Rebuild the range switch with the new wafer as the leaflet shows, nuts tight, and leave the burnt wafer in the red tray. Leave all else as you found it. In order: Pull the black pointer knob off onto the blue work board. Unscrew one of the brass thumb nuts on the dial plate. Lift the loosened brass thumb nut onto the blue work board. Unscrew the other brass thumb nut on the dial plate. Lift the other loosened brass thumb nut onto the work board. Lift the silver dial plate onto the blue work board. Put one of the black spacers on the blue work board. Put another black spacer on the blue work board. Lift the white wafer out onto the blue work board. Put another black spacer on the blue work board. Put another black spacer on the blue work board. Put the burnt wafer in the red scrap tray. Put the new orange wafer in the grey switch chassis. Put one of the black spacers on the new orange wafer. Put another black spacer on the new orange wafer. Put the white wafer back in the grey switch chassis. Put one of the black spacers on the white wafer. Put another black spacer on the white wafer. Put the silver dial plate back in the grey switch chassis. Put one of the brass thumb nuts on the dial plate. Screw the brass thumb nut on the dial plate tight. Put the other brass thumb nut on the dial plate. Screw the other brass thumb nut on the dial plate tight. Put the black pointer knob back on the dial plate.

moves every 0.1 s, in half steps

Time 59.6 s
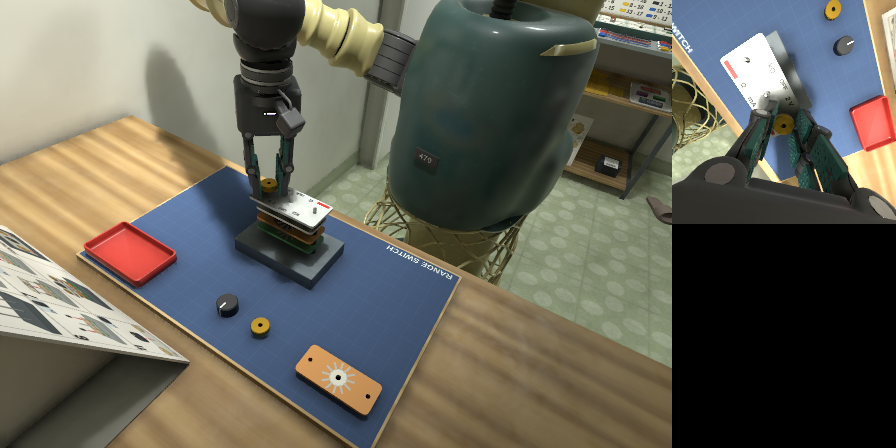C540 R482587378500600500403500477033e423535482

hold
R502502501500508500500
R502500501500544500500
R502500501500584500500e508474507
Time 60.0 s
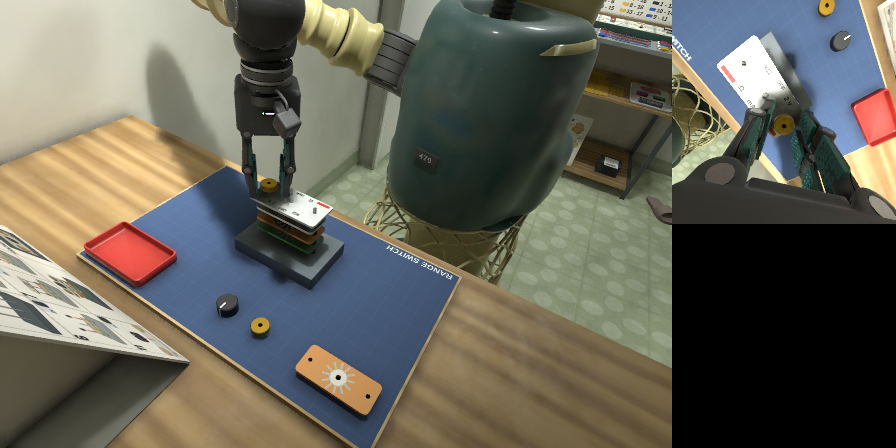C540 R482587378500600500401500484033e424533483

R502498499500600500500
R500500500500602500500e514466508
R500500500500602500500
R500498500500602500500e517466507
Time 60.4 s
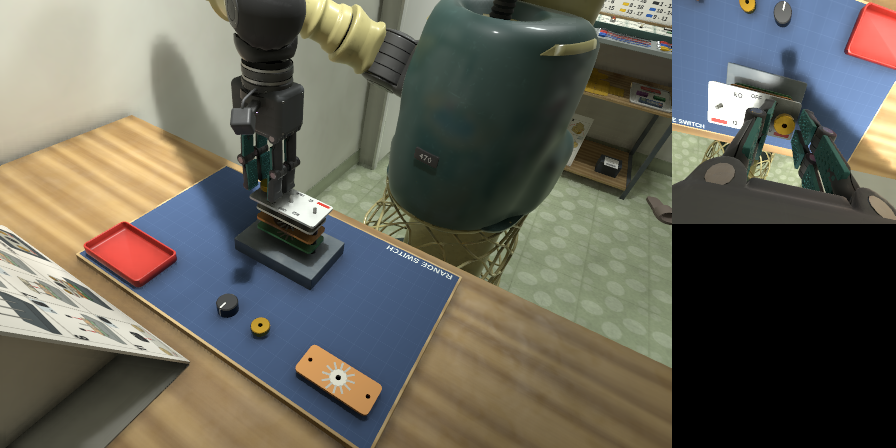C540 R482587378500600501417500555033e427526484

R502498499500604500500
R502500501500606500500e519464508
R500498500499608502500
R500498500500608500500e522458509
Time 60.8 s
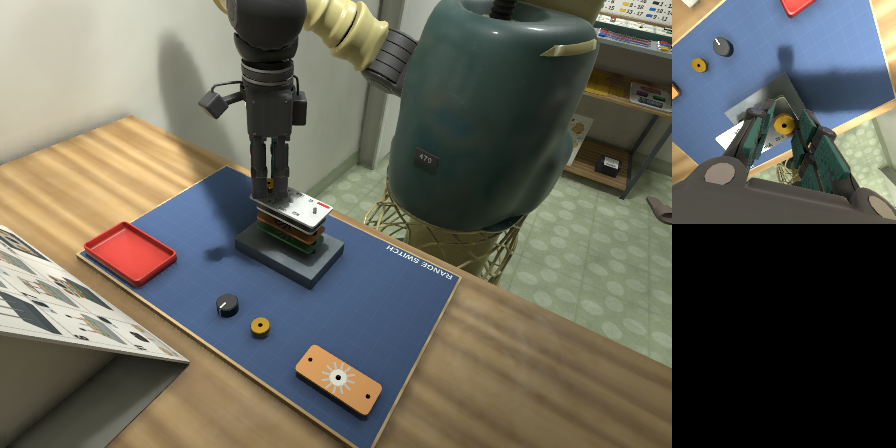C540 R482587378499600501493499600033e431517486

R502498501498606499500
R500500500500608500500e525458506
R500498500500608500500
R501500498500608500500e532454503
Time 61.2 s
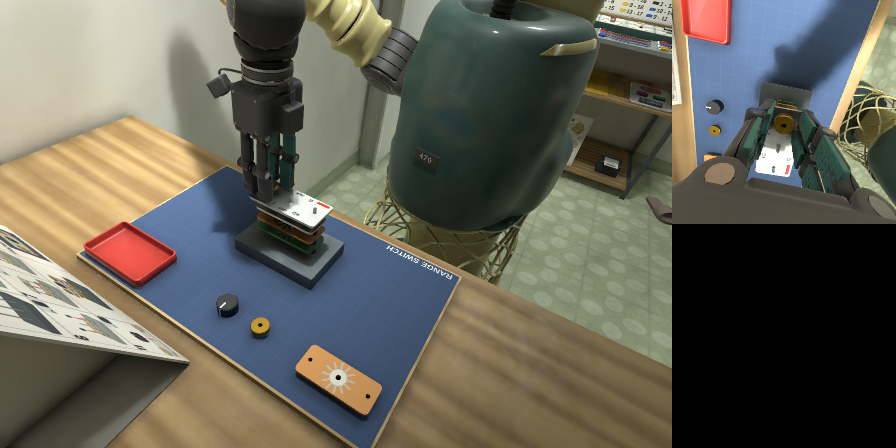C540 R482587378500600500560500580033e437507487

R502498501500608500500
R502498501500610500500e541450504
R500498500499612502500e543450502
R500500500500614500500
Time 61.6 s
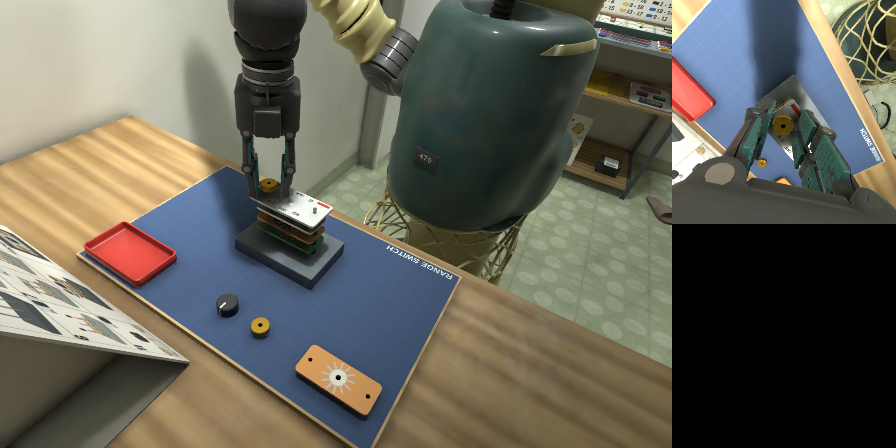C540 R482587378499600500600500509033e446496488

R500500500500614500500e555444498
R502498501500614500500
R502500501500614500500e564444494
R502498499500612500500
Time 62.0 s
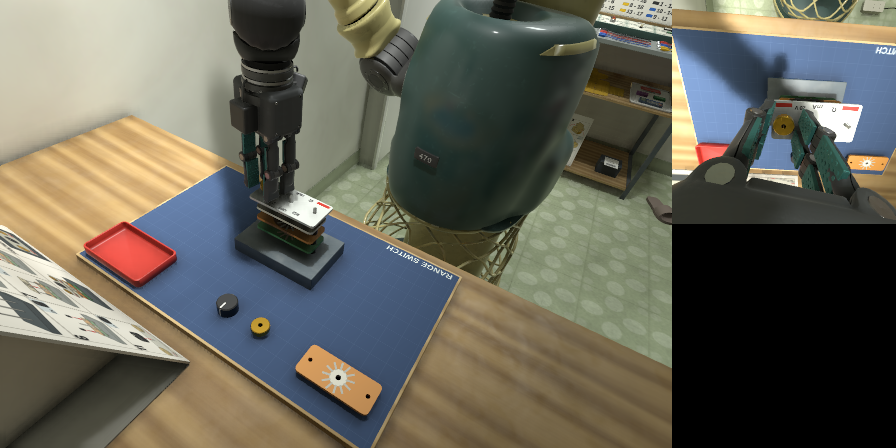C540 R482587378500600501571501429033e459484487

R501498498500612500500e576444489
R500498500500612500500e581446487
R500500500499614502500e589448483
R502500501499612502500
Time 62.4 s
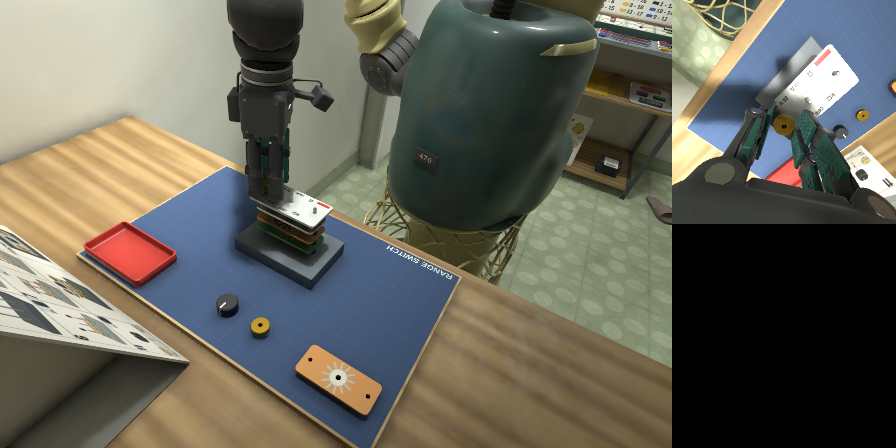C540 R482587378500600501482501402033e477472483

R502500501500612500500e597456475
R500500500500614500500
R498500499500612500500e602466466
R500500500500614500500e603474464
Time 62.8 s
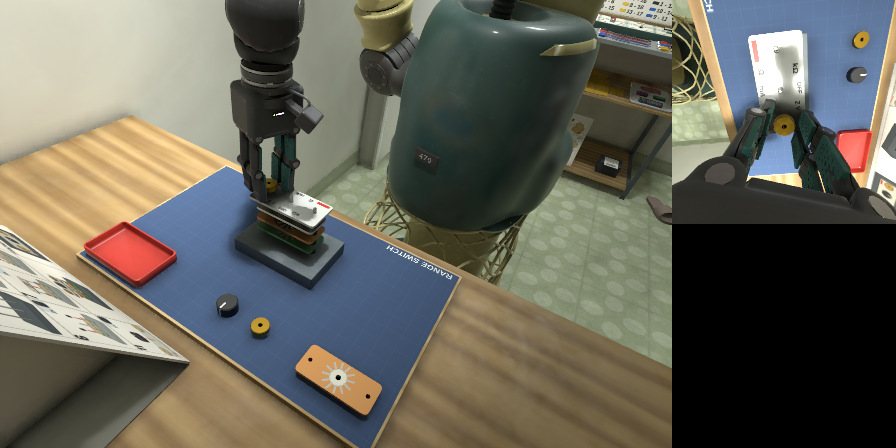C540 R482587378500600501413500450033e500463477

R502500501500604500500
R500500500499564502500e565490478
R500498500499522502467
hold
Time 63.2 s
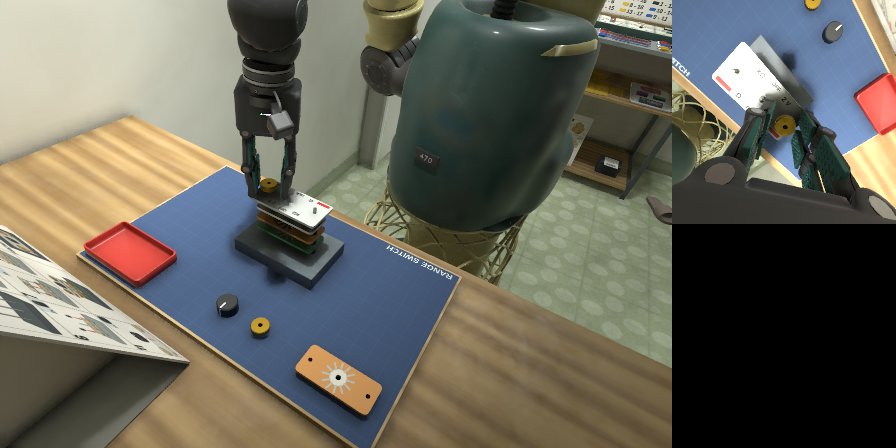C540 R482587378500600500400500499033e514460472

hold
hold
R502500501500490500500
R502500501502450501500
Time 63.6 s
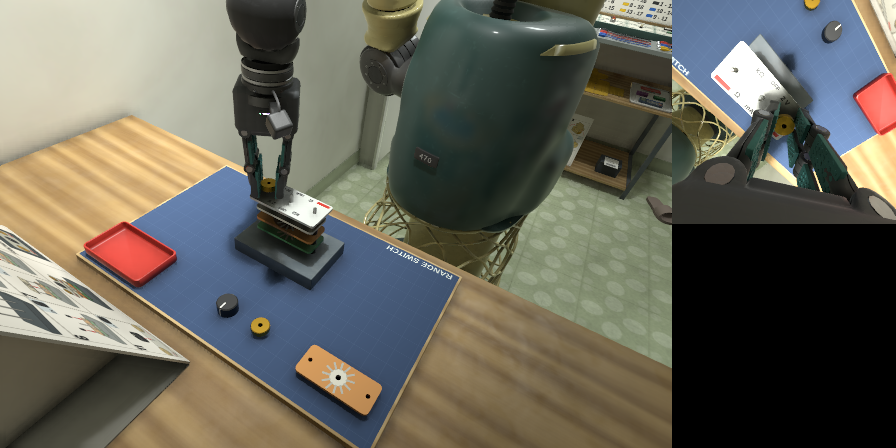C540 R481587378499600500400499498022e513461472

R502500501502408501500e411516532
R502500501501390498500
R502500501501386498500e385534537
R502500501501384498500
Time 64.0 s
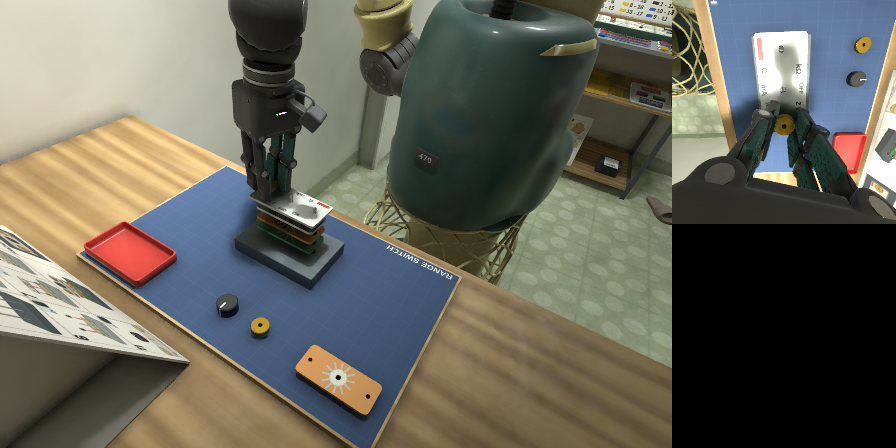C540 R482587378498600501431499428022e493465479

R502498501501386496500e389546529
R502498501501388496500e392552526
R502498501501386496500e398558522
R502498501501384498500e405562518
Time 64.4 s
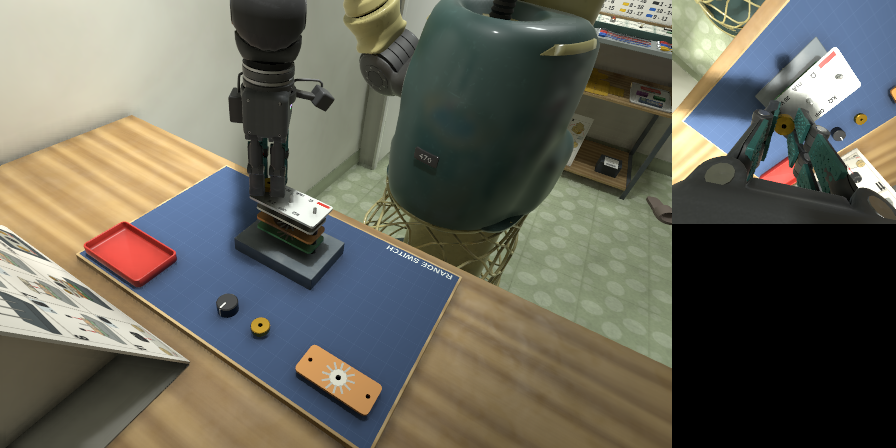C540 R482587378499600501499500400022e471475485

R502498501501386498500
R502498501501386498500e420562510
R502498501501388498500e423564506
R502498501501388498500
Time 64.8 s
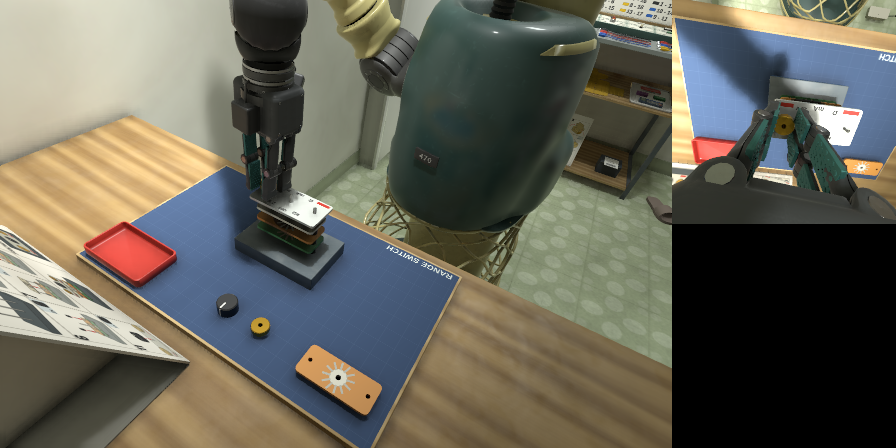C540 R482587378499600500582501443022e454488487

R502498501501386498500e441560501
R502498499500386500500e444562500
R502498501500388500500
R502498501501390498500e455554497
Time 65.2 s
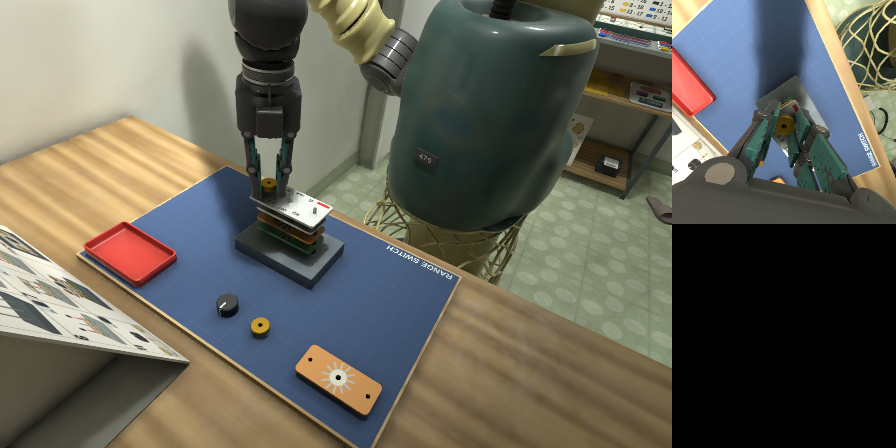C540 R482587378499600500597501526022e443500488

R502498499502390501500e457554496
R502498499500392500500
R502498499500392500500e468548495
R502498499500390500500
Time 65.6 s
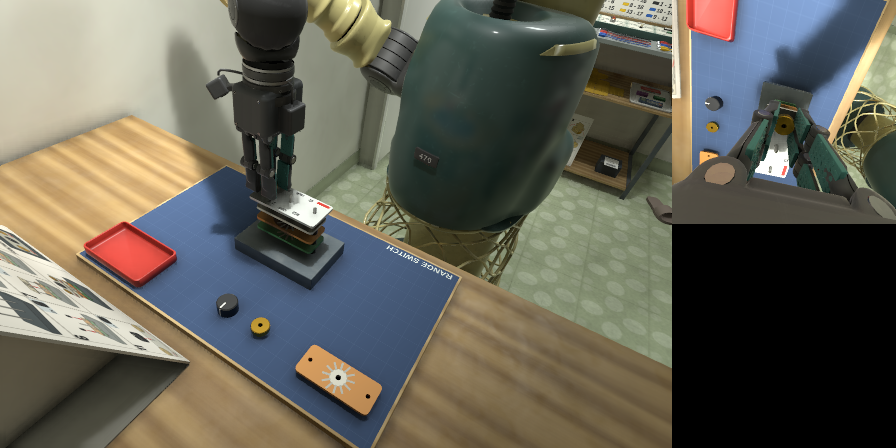C540 R482587378499600500546500589022e435511487

R502498501501392498500e473546494
R502498499501392498500e473548492
R502496499500392500500
R502496499500392500500e479542492
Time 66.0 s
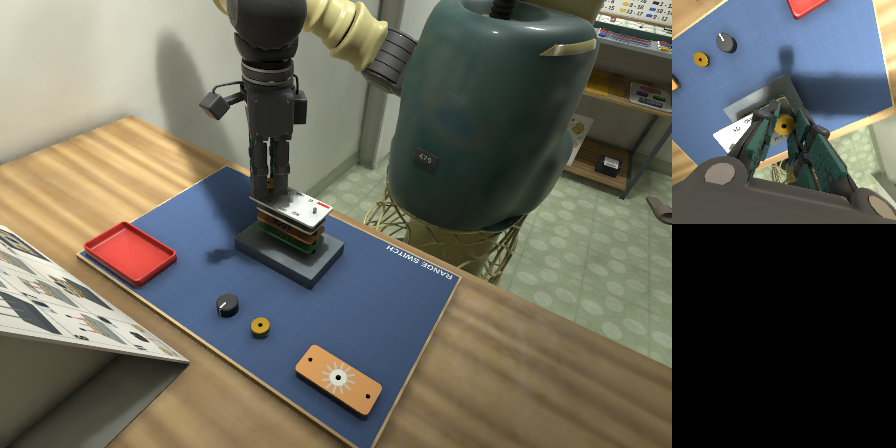C540 R482587378499600500465500594022e429521486

R502498499500396500500
R502496499500398500500e482538490
R502496499502396501500
R502496499502398501500e486534490
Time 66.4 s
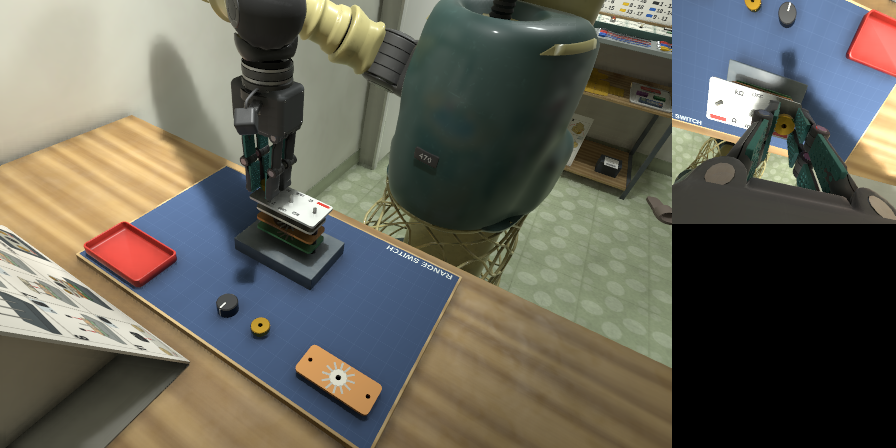C540 R482587378499600500409499541022e425529484

R502498499500398500500
R500502500500404500500e488534492
R500498500500440500500
R502496501
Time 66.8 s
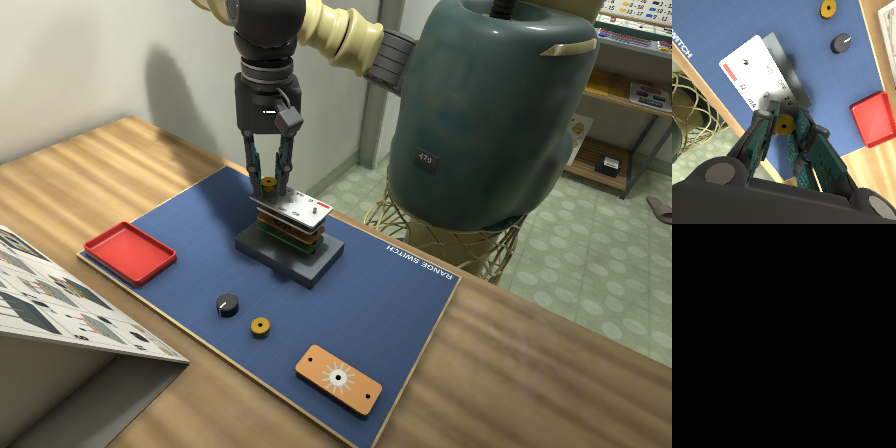C540 R482587378500600500402500478022e423535482

hold
hold
hold
R499480498500510500500
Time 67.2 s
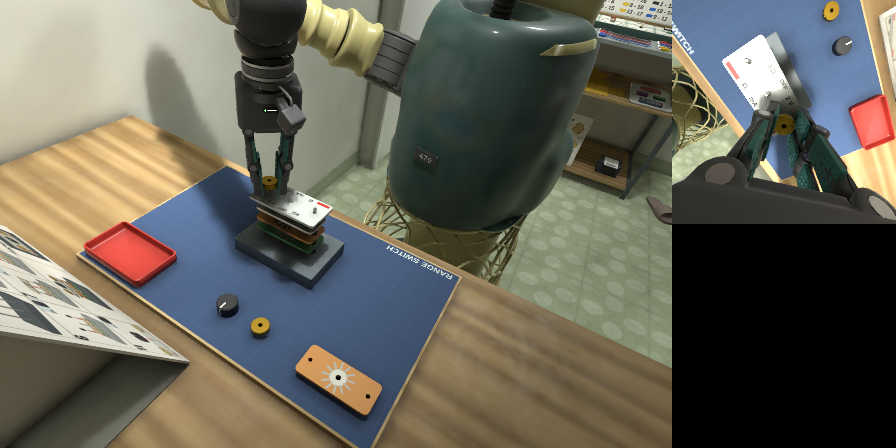C540 R482586378499600500403500477022e423535482

R494464492500524500500
R481466473500554500500e514474489
R464480452500586500500e516474480
R453492442500602500500e520472475
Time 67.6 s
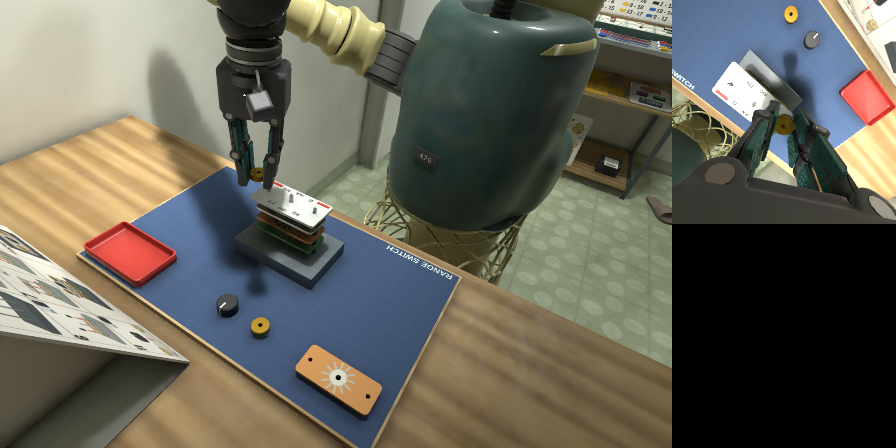C540 R478580372500600501402500517022e426530480

R451496441500604500500e520472475
R453504442498604501500e519474472
R453514440498606501500e519478470
R458530446499604502500e518486468
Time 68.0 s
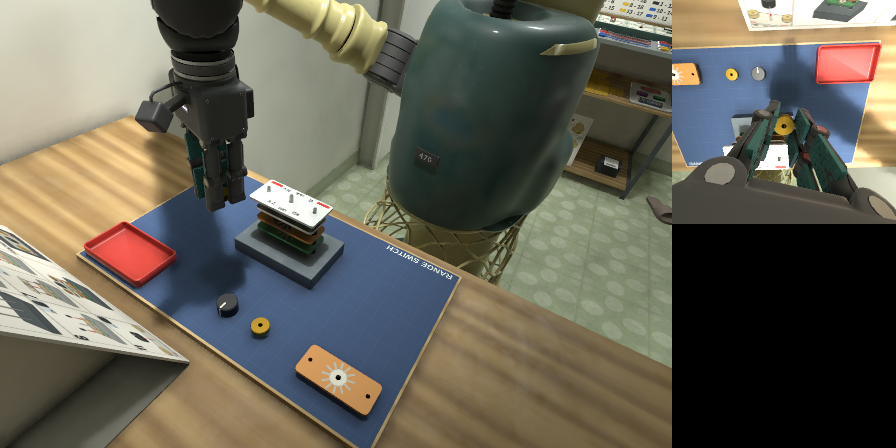C540 R467581359500600501444500583022e430524474

R463544456499604502500e515492471
R473558465498604501500e511494476
R479568473498606501500e508496479
R486574483499606502500e508496481
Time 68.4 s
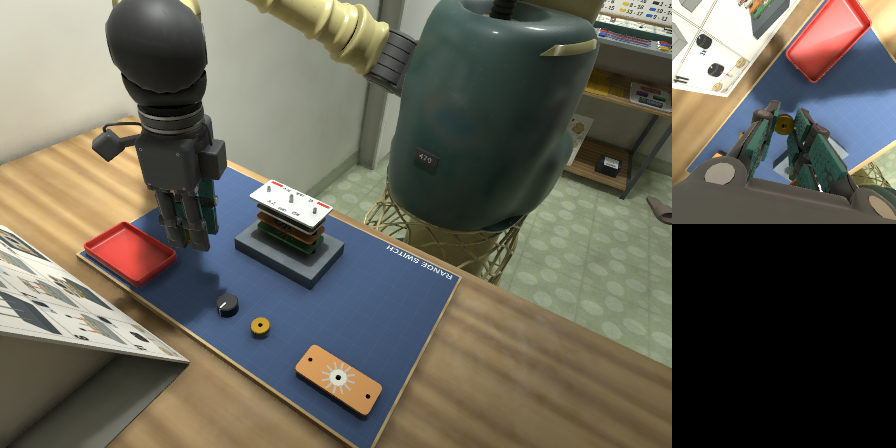C540 R460593351500600501521500598022e433523467

R491576489500602500500e509496484
R497576495498590499500e506500485
R499572498498572501500e504504487
R500554500500542500500e499508489
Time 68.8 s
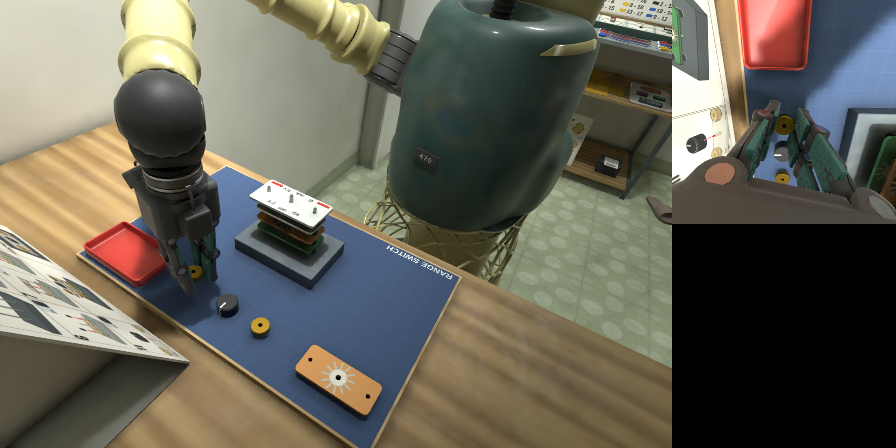C540 R459610349499600500577501563022e434523464

R502532501500514500500
R502514501
hold
R500500500
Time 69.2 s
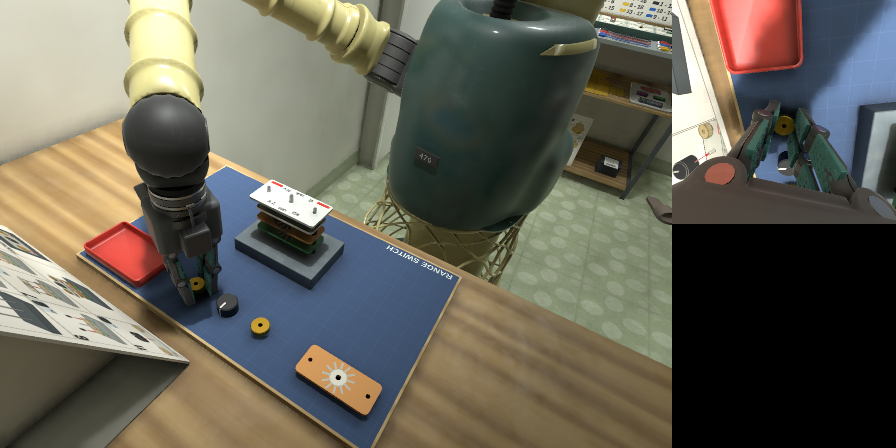C540 R459614350499600500581501558022e434524463

hold
R500500500500500500515
R500500500500500500511
hold
hold
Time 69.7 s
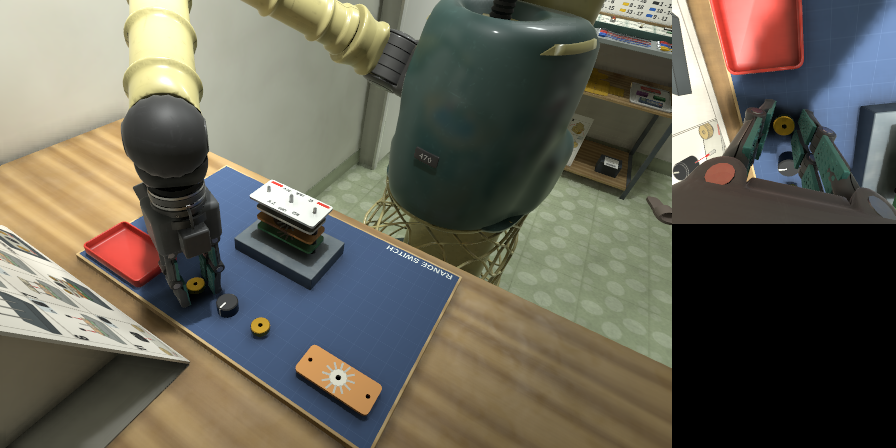C540 R458614350499600500581501558033e434524463

R502494501500502500500
R502468501500514500500
R502440501500532500500
R504424501500562500500e524452511
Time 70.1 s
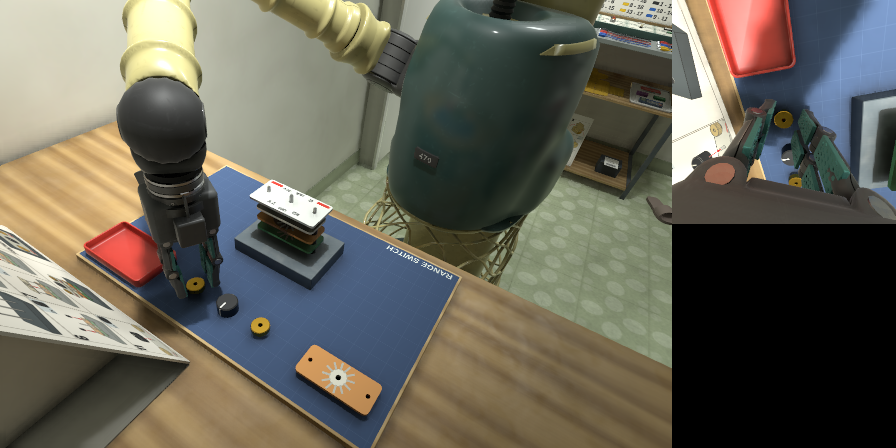C540 R459610350499600500586501552033e436520464

R507422504500588500537e532444512
R512424508500600500500e542434514
R519426512500600500500e547428516
R530430519500602500500e551426519
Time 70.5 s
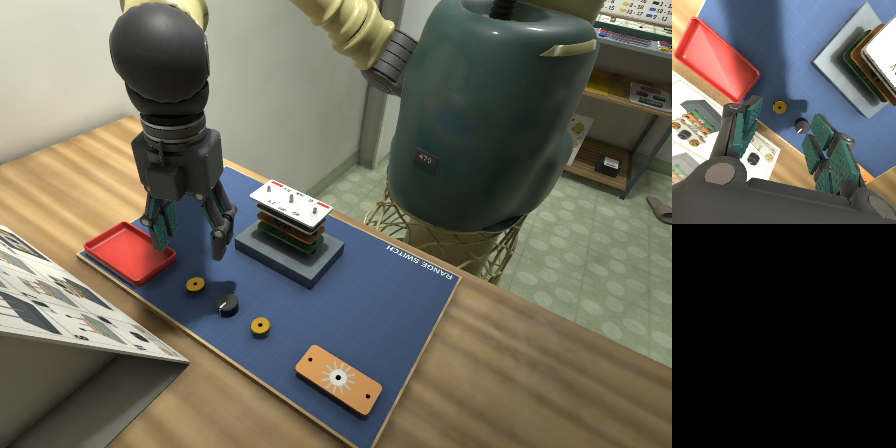C540 R461591351499600500598501479070e444506467

R538440526501600498500e554426522
R547456533501600498500e559426526
R555470539500600500500e565426528
R562484544500600500500e572428526
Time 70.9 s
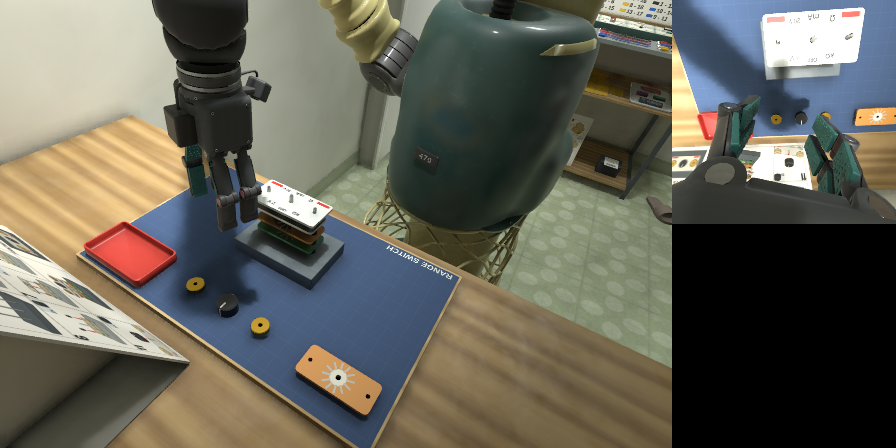C540 R471581358499600500555501416070e458489473

R562492544501600498500e577430523
R563498546501602498500e586432519
R562502544502598501500e591436517
R555508539500590500500e589444510
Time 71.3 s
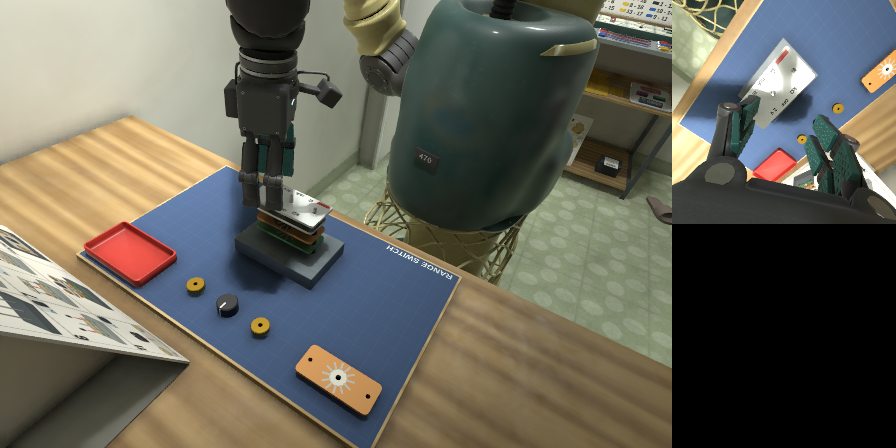C540 R485580368499600500481500402070e477474478

R543514530501578498500e578456504
R524510518501546498500e546478501
hold
hold
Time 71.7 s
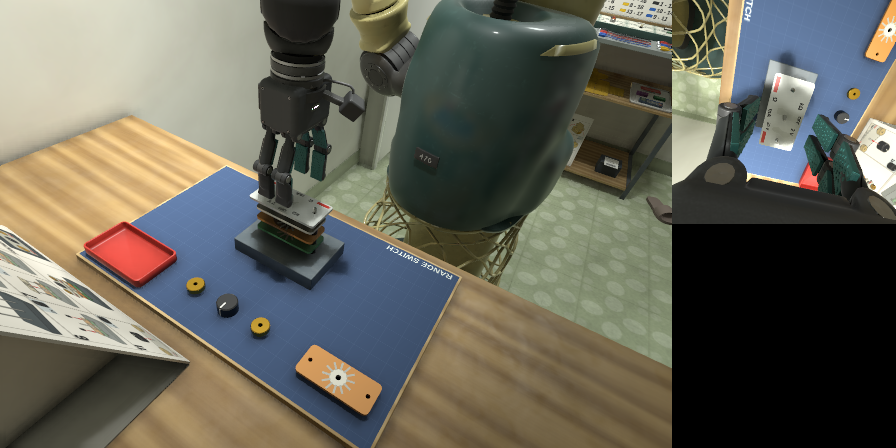C540 R491582372499600500447500415070e488468479

hold
R500522500500498500496
R498542499
R498538499
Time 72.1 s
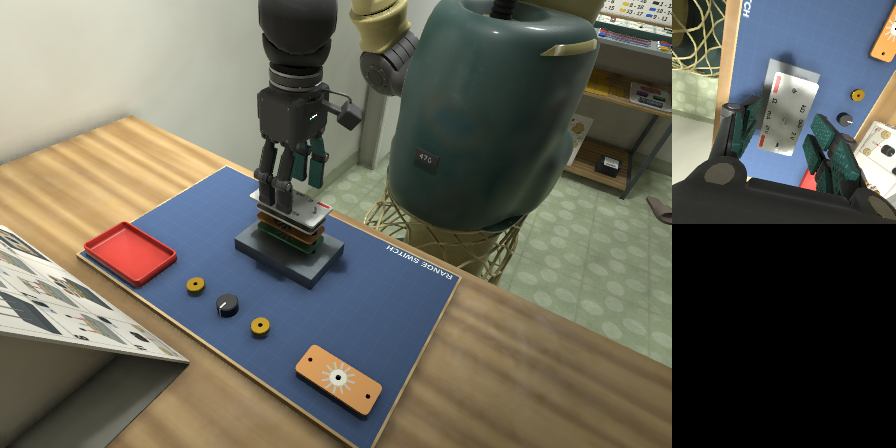C540 R490587373500600500447500415066e487469476

R501520498
R502508501
hold
hold
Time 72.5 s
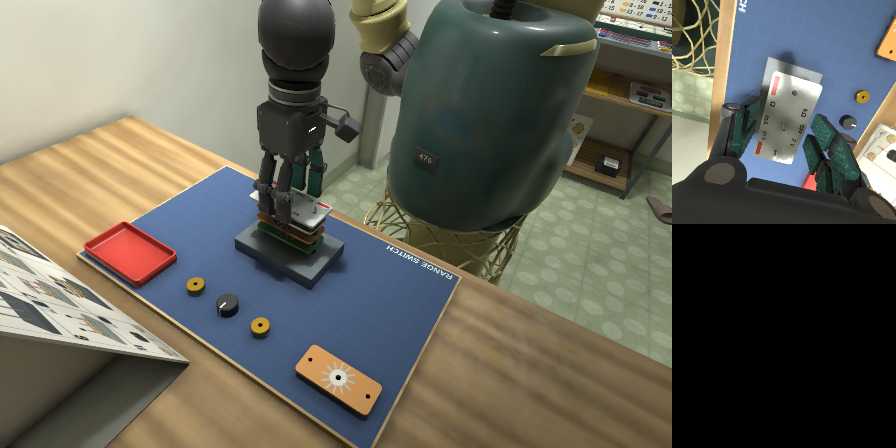C540 R490590372500600500448500415066e487469475

R502498501500500500460
R502498501500500500460
R500500500500500500460
R500500500500500500460
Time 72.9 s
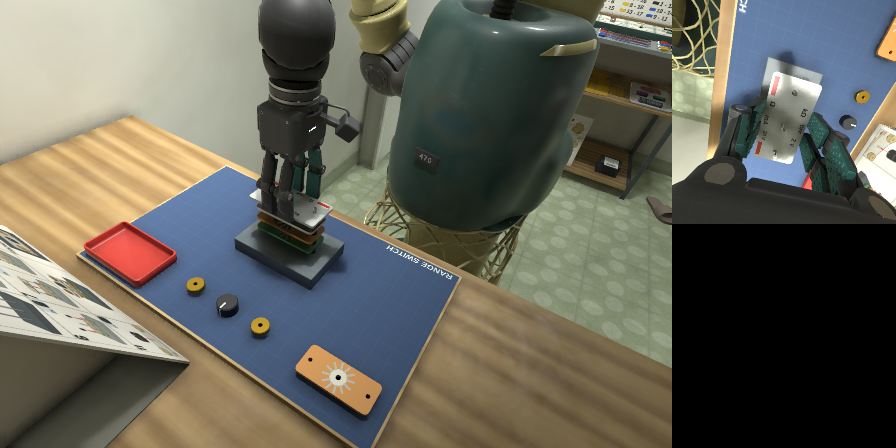C540 R491590372500600500448500415055e487469475

R500496500500500500490
R500478500500500500490e497498511
R504458499500500500490e501494519
R525456495e516488511
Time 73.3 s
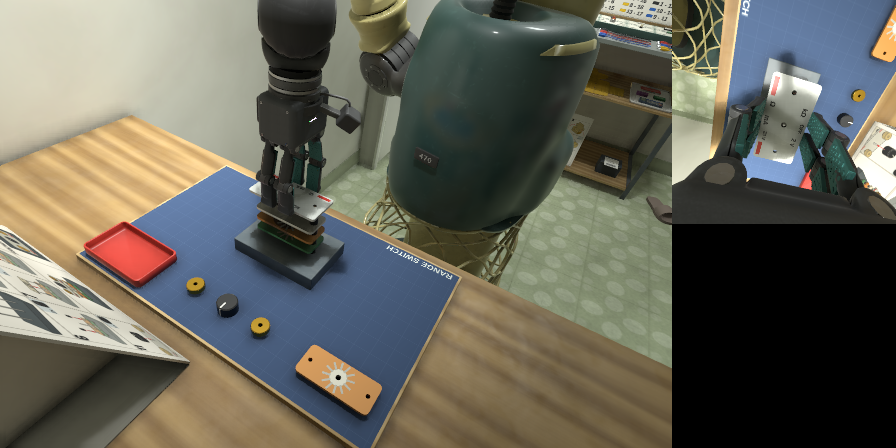C540 R491585372500600500448500415055e487468477

R551466490e530486498
R580480484e542486483
R597494481e550488473
R602504480e552490465
